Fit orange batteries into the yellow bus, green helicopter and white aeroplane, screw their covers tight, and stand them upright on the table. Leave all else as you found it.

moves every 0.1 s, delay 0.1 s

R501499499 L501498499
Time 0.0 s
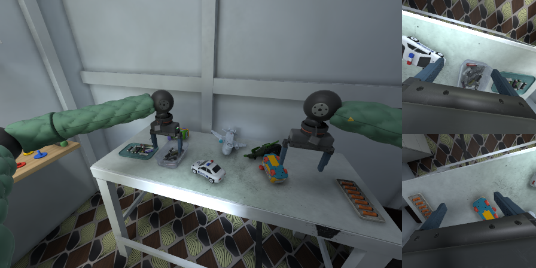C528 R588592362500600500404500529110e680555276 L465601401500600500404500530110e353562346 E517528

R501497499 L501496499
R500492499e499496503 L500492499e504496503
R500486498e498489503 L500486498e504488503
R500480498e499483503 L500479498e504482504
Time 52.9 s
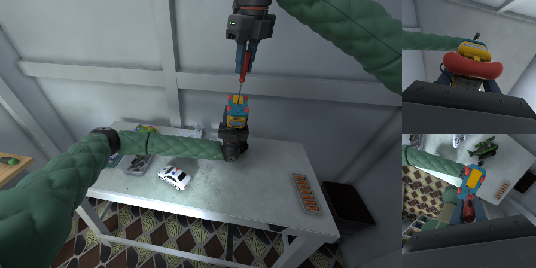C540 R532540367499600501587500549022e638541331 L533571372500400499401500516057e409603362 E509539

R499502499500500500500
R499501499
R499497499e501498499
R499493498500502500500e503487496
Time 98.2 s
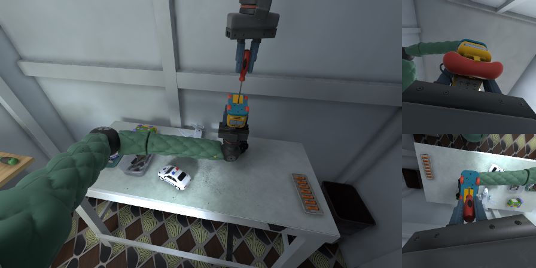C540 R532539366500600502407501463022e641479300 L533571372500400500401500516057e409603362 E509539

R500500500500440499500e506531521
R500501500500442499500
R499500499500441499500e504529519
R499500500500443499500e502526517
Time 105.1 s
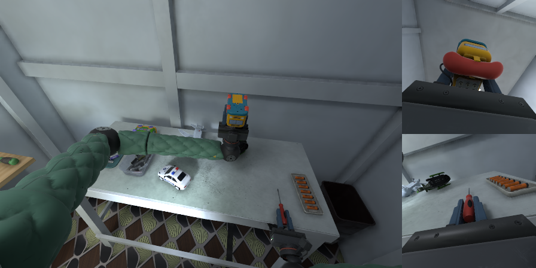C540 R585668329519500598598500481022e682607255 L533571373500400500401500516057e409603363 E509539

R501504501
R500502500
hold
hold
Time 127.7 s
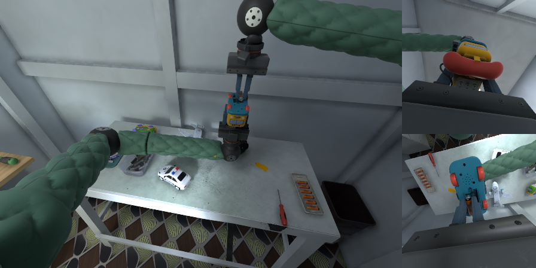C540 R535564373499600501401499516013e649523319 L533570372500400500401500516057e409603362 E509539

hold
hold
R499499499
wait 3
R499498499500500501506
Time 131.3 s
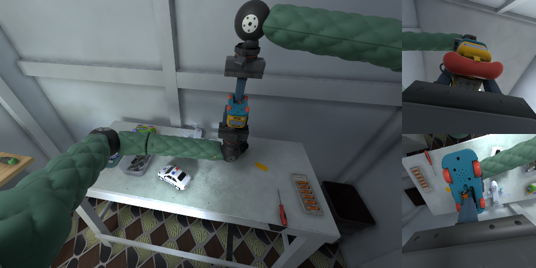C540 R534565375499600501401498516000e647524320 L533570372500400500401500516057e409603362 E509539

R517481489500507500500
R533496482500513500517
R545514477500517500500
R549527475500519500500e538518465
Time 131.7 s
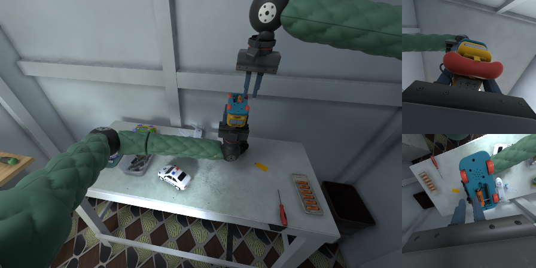C540 R547563369499600502405498532017e658524310 L533570372500400500401500516057e409603362 E509539

R550532475499520500500e539520461
R549532475499519500500e536522460
R548533475499519500500e535525458
R546531476500519499500e532522457
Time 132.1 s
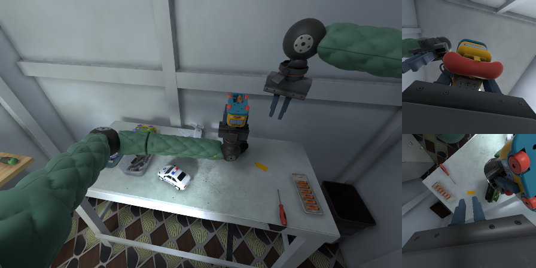C540 R568578359499600501419498558017e675532291 L533570372500400500401500516057e409603362 E509539

R546534478500520499500
R546537481500520500500
R543543488499520500500
R539547496499520499500
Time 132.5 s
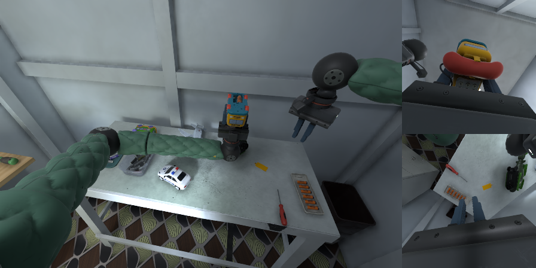C540 R588595351499600501440499580017e686542272 L533570372500400500401500516057e408603363 E509539

R534551503500520499500e509521481
R530553509500520500500e505520489
R527553512500519500500e502519496
R526554512500519500500e500519500
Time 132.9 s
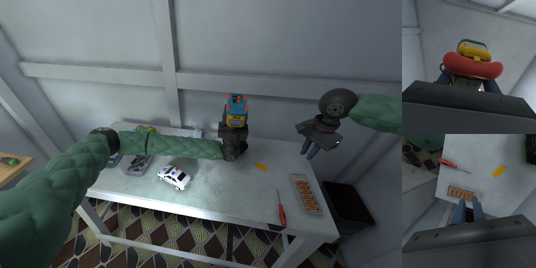C540 R602619355500600500466500594017e689552264 L532571372500400500401500516057e408604362 E509539

R527555512500519499500e500519501
R528554513501519499500
R526552513501519500500
R525550512500518500500
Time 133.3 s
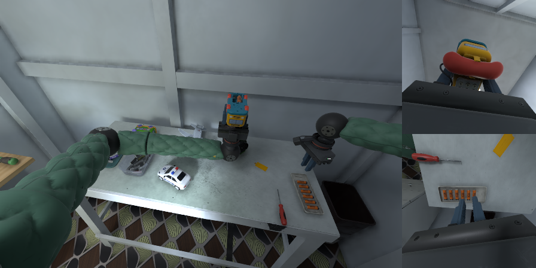C540 R614643360500600500494500600017e690559263 L532570372500400500401500516057e408603362 E509539

R520541509500514500500
R514528506501510499500e497508508
R506512503501505499500e497503508
R501502501
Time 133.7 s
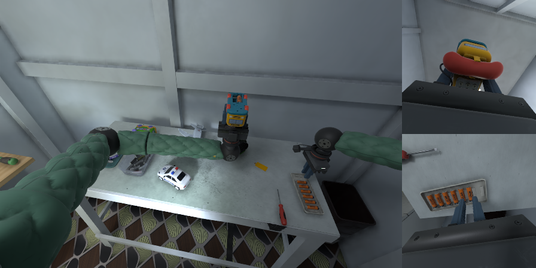C540 R621656363500600500510500599017e689563264 L532570372500400500401500516057e408603362 E509539

hold
R499498499
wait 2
R499498500
R498497500
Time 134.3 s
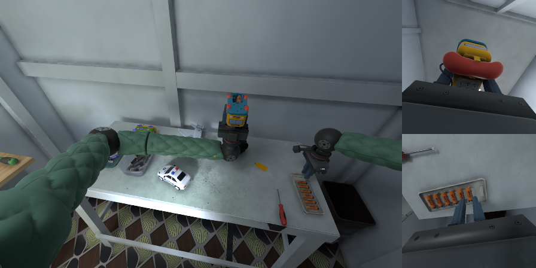C540 R621656364500600500510500599017e689563264 L532570372500400500401500516057e408603362 E509539

hold
R499498500
hold
hold
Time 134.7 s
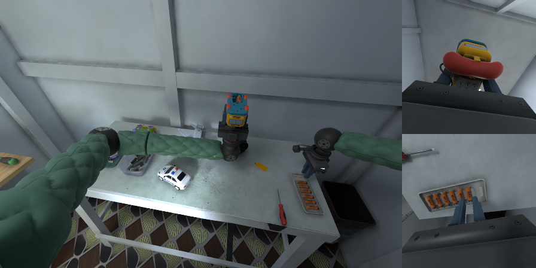C540 R621656364500600500510500599017e689563264 L532570372500400500401500516057e408603362 E509539

hold
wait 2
R497508499500502500500
R496519499500503500500
R496525499500503500500
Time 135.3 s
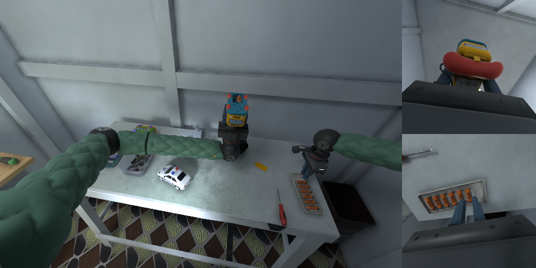C540 R621661364500600500513500599017e689565265 L532570372500400500401500516057e408603362 E509539

R497525500500503501500
R498519499
R499512499
R499505499
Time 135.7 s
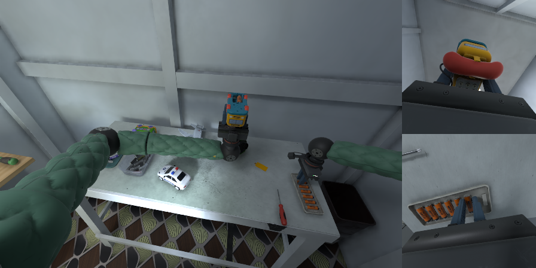C540 R620669364499600500515500599017e688568267 L532570372500400500401500516057e408603362 E509539

hold
hold
R499498499501500499497
Re497498508
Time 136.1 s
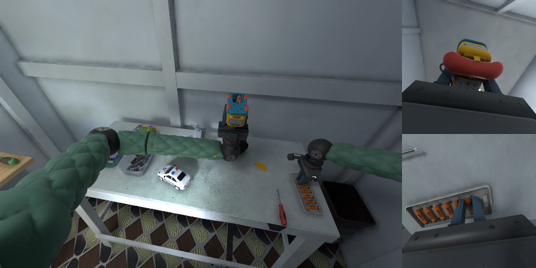C540 R620670364500600500515500599017e688569267 L532570372500400500401500516057e408603362 E509539

R499498499500500500500
R499497500500500500497
R499498499
R499498499500500500497
R499498499500500500497
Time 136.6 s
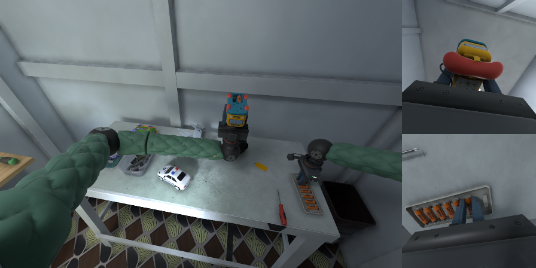C540 R620670364500600500515500599014e688568267 L532570372500400500401500516057e408603362 E509539

R499498499500500500497
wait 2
R498484500500500500497
R497467500500499500500
R493451500500495500500
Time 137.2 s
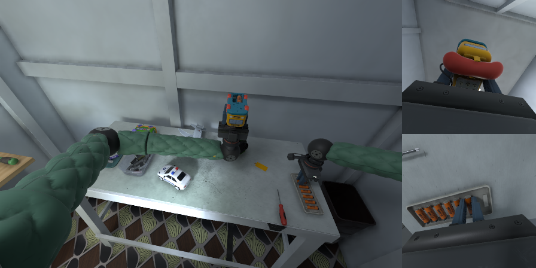C540 R619666364499600500515500599013e688566266 L532570372500400500401500516057e408603362 E509539

R489442500500490500500e501483501
R484437501500486500500e499480506
R481438501500484499500e497482510
R480438501500483499500e496482512
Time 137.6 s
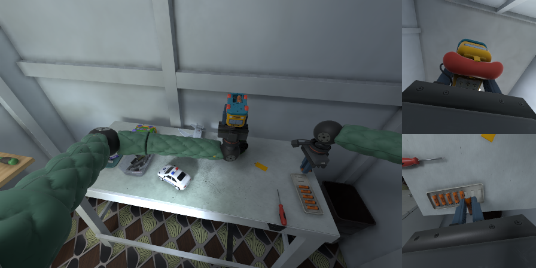C540 R615642365500600501499499600013e689557266 L532570372500400500401500516057e408603362 E509539

R480436502500483500500e495481513 Le504500501
R479436501500483500500e495481513
R480436501499483500500e493480516
R480435501499483500500e492478517
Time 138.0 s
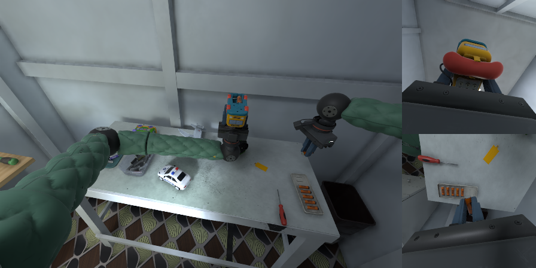C540 R606615365500600501473499596013e687548269 L532570372500400500401500516057e408603362 E509539

R480437501500483500500e492479516
R480437501500483500500e491480517
R480436501500483500500e489478519
R479436501500483500500
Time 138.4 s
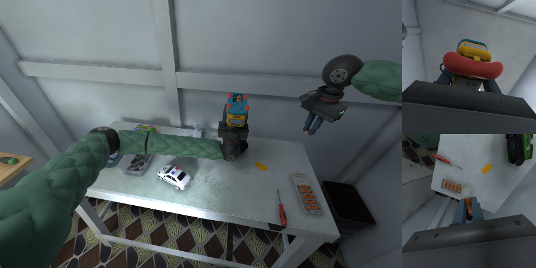C540 R598588366499600501450499587013e684538274 L533570372500400500401500516057e408603362 E509539

R479436501500482499500
R476440502500482499500
R470443502500482500500e481476527
R458457503500481500500e476478534
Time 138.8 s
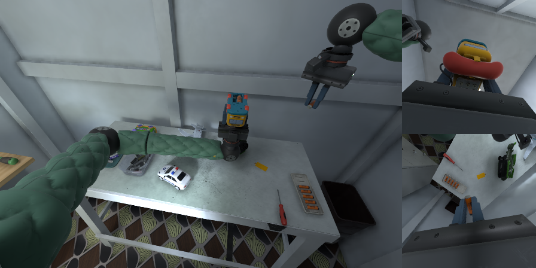C540 R589562367500600501429499570013e678528283 L533570372500400500401500516057e408603362 E509539

R445472505500480500500e470482542
R437488506500481500500e466490547
R435498506500483500500e464494547
R434503505500483500500e461496547
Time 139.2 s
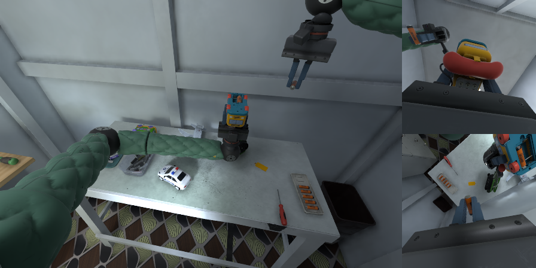C540 R566552370500600501412499547013e665521301 L533570372500400500401500516057e409603362 E509539

R435503505500483500500e459499546
R435504505501483500500e456500545
R441508505501485500500e460503539
R460516503500490501500e472510528
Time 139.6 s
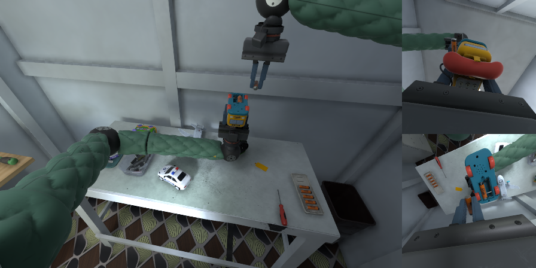C540 R539554372500600501403500523013e647519318 L533570372500400500401500516057e409603362 E509539

R482521500500495501500e489514514
R495515499
hold
hold
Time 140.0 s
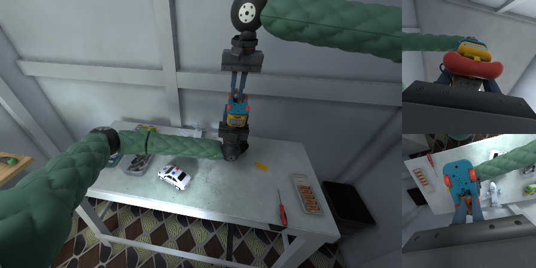C540 R531561373499600501401499516013e645521321 L533570372500400500401500516057e409603362 E509539

hold
hold
hold
R500499499
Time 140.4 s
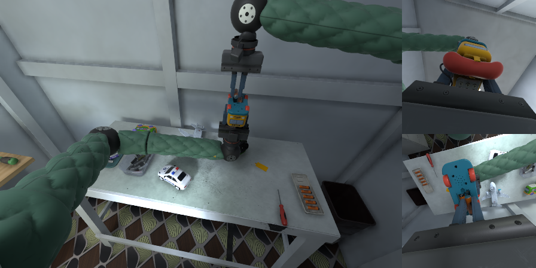C540 R531561373499600501401499516013e645521321 L533570372500400500401500516057e409603362 E509539

R500500498
hold
hold
hold
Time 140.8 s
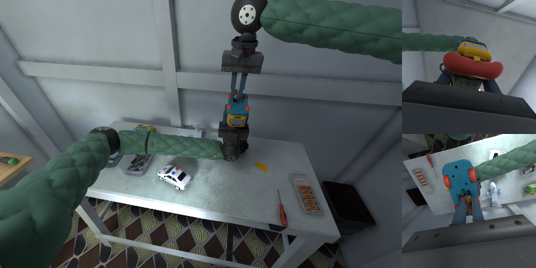C540 R531562373499600501401499516013e645521321 L533570372500400500401500516057e409603362 E509539

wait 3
R499501499
R499503499
R499505498
R500504498
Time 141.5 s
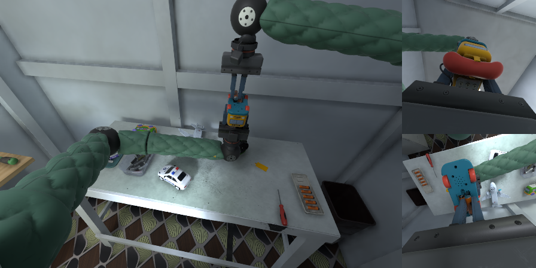C540 R531564373499600501401499516013e645522321 L533570372500400500401500516057e409603362 E509539

R500502499
hold
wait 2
R499498498500500500506
hold
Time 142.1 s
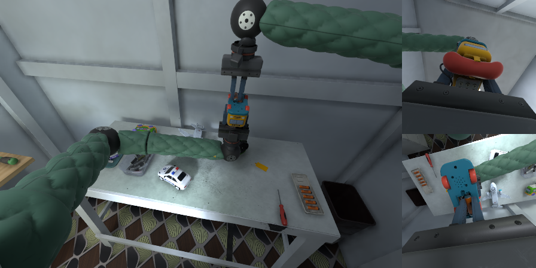C540 R531564373499600501401499516013e646523321 L533570372500400500401500516057e409603362 E509539

hold
R499499499
R499497499
R499494499
R499491499
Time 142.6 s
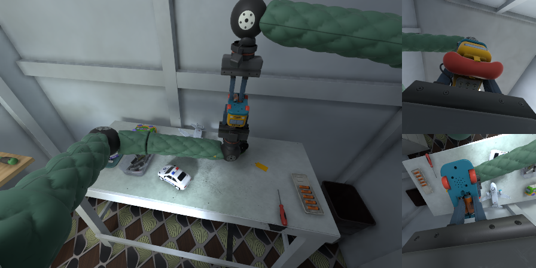C540 R531564373499600501401499516019e646522321 L533570372500400500401500516057e409603362 E509539

R499491499
R500492500500500500481
R502496502
R504499504
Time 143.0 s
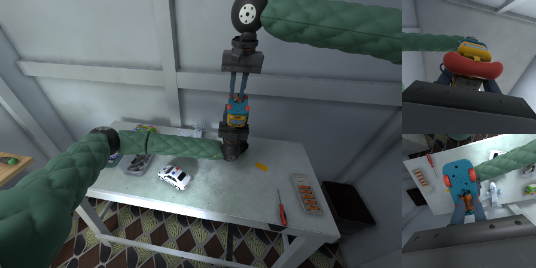C540 R531561373499600501401499516018e645522321 L533570372500400500401500516057e409603362 E509539

R504502506
R503503504
R501505501
R499506499
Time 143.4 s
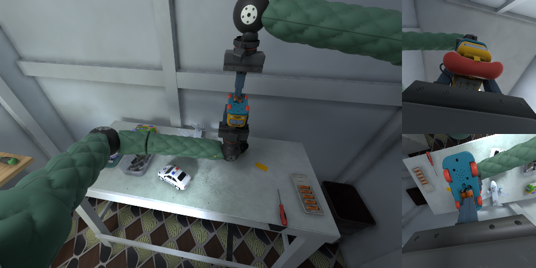C540 R533563376499600501401499516000e646523321 L533570372500400500401500516057e409603362 E509539

R498506498
R498506497
R499506497
R499506497
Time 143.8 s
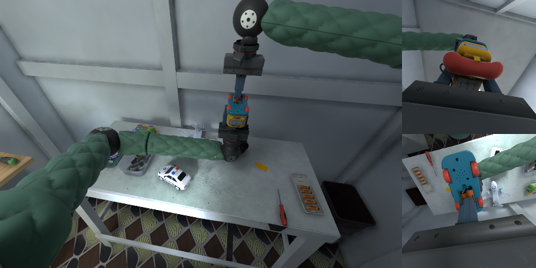C540 R533565375499600501401499516000e646524321 L533571372500400500401500516057e409603362 E509539

R499506496
R498505497
R498504499
R499503500
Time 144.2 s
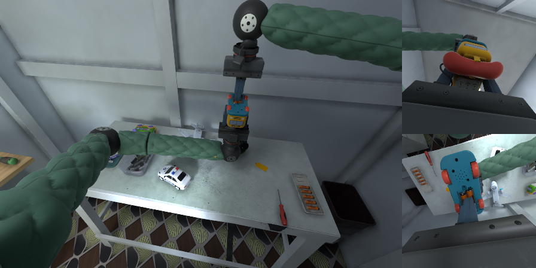C540 R533566375499600501401499516000e646525321 L533571372500400500401500516057e409603362 E509539

R499503500
R499503500
hold
R499503499
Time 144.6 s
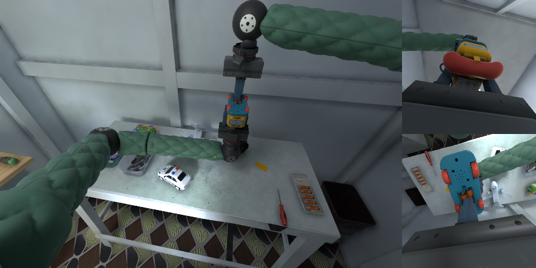C540 R533566376499600500401499516000e646525321 L533571372500400501401500516057e409603362 E509539

hold
hold
R499489499
R502477498500499500532e499493499
R516474492501496500500e510492489
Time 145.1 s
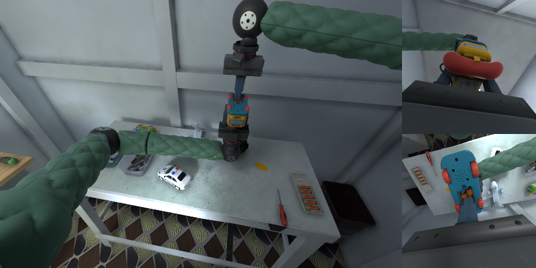C540 R533562375499600500401499516006e646523321 L533570372500400500401500516057e409603362 E509539

R533480486500493500537e524500479
R548494482500490500500e535512471
R554508480500488500500e540520466
R556514479500488500500e540524463
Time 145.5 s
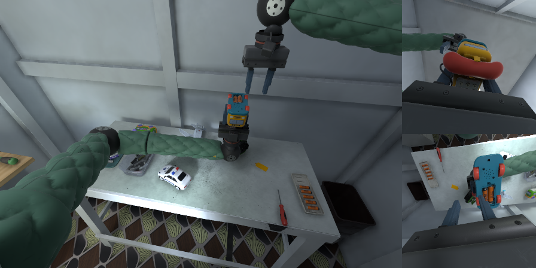C540 R552559369499600501400499502043e661525308 L533570372500400500401500516057e409603362 E509539

R555515480500488500500e538523460
R553517481500487499500e534523460
R549523484499486499500e530526463
R537535494499486499500e520526475
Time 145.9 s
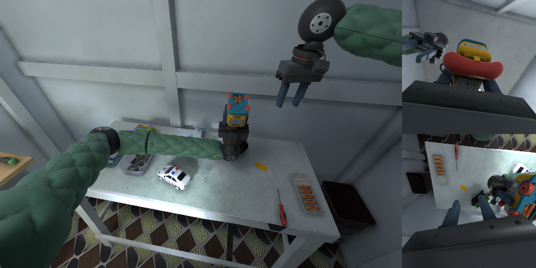C540 R575568361499600501402499482043e676534289 L533570372500400500401500516057e409603362 E509539

R523548505500486499500e510526489
R508554514500486499500
R500557519500487499500
R497556520500488500500
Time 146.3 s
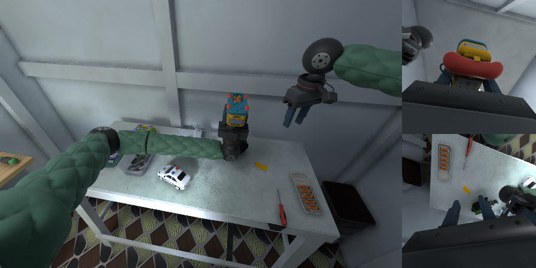C540 R581591367500600500407499463043e679545287 L533570372500400500401500516057e408603362 E509539

R497556519501488500500e492525515
R497555518501488500500e491524516
R497555519501488500500e490526517 Le505500500
R497556519501488500500e489524517
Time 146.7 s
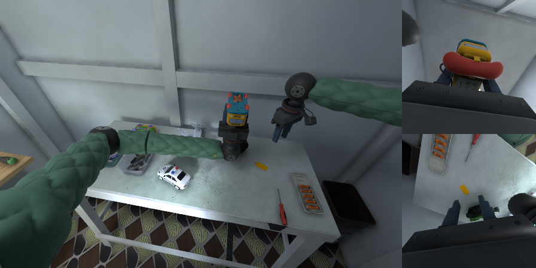C540 R581616375499600500416499446043e676555292 L533570372500400500401500516057e409603362 E509539

R497558519501488499500
R497556520500488499500
R497555520500488500500
R498555519501488500500e484525518
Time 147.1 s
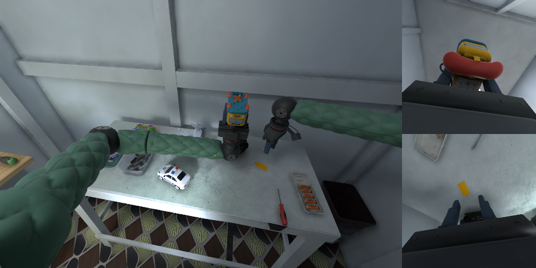C540 R580641384500600499427499432043e671565299 L533569372500400500401500516057e409602362 E509539

R498551517501489500500
R498540513501491500500
R497529509501493500500
R499513505
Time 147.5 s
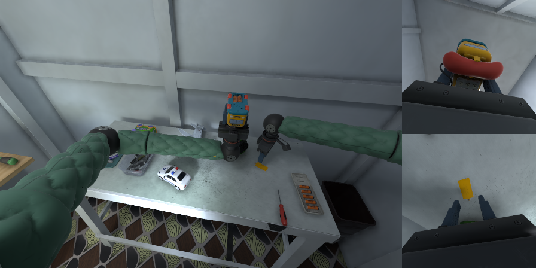C540 R579660390500600500437500422043e667574303 L533570372500400500401500516057e409603362 E509539

hold
hold
hold
hold
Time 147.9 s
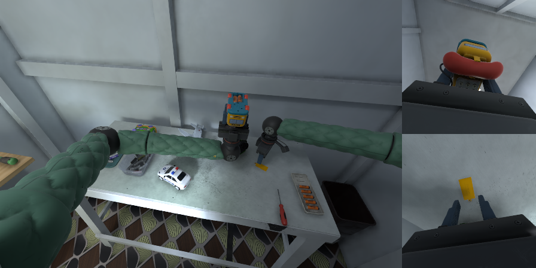C540 R580661391500600500438500422043e666574303 L533570372500400500401500516057e409603362 E509539

hold
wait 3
R498507500
R498516501
R498521501499501499500
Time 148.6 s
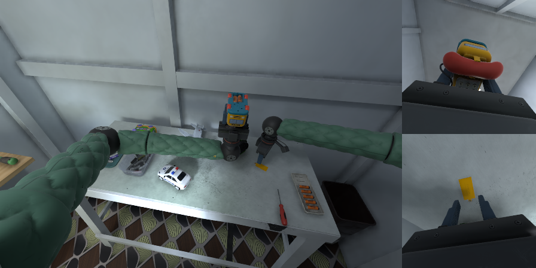C540 R579663391500600500438500422043e666576304 L533570372500400500401500516057e409603362 E509539

R498520501e490510509
R498515500
R499509499
hold
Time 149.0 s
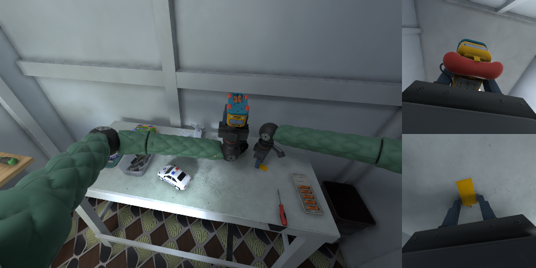C540 R579672391501600499437500422043e664579305 L533570372500400500401500516057e409603362 E509539

R500500499
hold
hold
R499499500500500500497
hold
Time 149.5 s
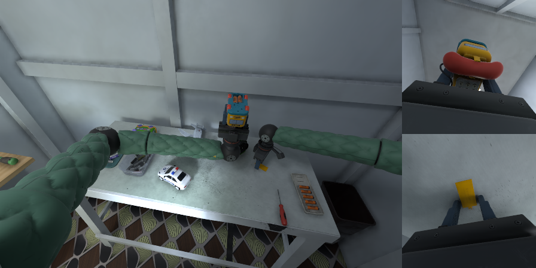C540 R579672391500600499437500422043e664579305 L533570372500400500401500516057e409603362 E509539

hold
R499499499500500500497
hold
R499499499500500500497
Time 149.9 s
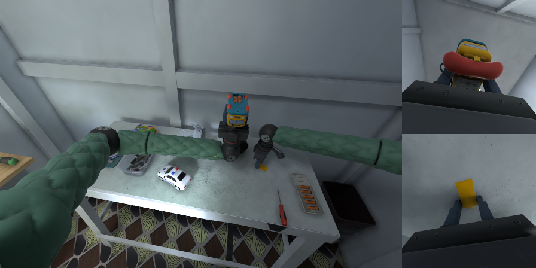C540 R579672392500600500437500422037e664579305 L533570372500400500401500516057e409603362 E509539

hold
R499499499500500500497
hold
R499499499500500500497
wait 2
R499485498
R499469497500498500500
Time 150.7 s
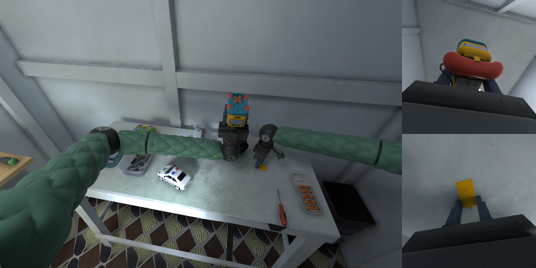C540 R579672391500600499437500422033e664579305 L533570372500400500401500516057e409603362 E509539

R500452493500493500500
R500442488500486500500e508474496
R501438483500480500500e510470493
R502439480500477500500e511472490
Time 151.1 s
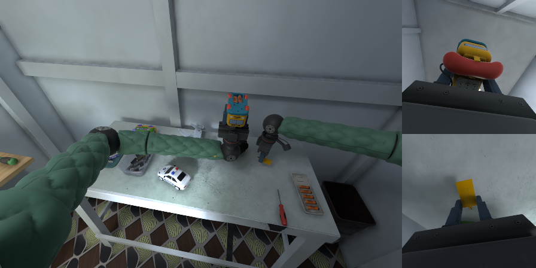C540 R579651388500600500449500414033e669568301 L533570372500400500401500516057e409603362 E509539

R501438478500475500500
R501440479500475500500
R502439479500475500500
R502437478500475500500e507475489 Le503501500
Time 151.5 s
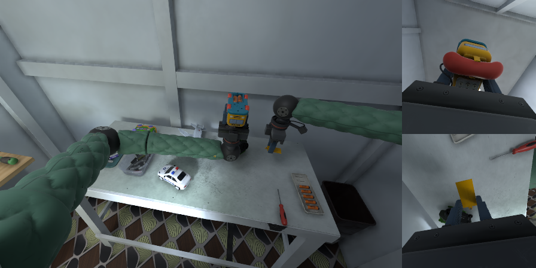C540 R581625379500600501483501401033e675556294 L533570372500400500401500516057e409603362 E509539

R501438478499475499500e507476490
R501437478500475499500e505477491 Le503503499
R501439478500475500500e504477490
R502440479499475500500
